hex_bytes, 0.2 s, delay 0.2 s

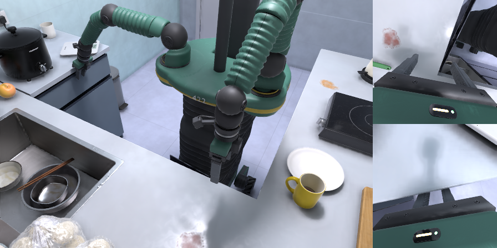R -627 895 1376, -40 89 23, 49 0 87, 30. L 108 667 518, 0 100 0, 45 0 89, 90. Base. Camera 1669, 0 68 73, 100 0 0

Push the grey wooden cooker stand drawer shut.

79B8097BB7FB80B7FDBB18058017FF8008008002E4800800800
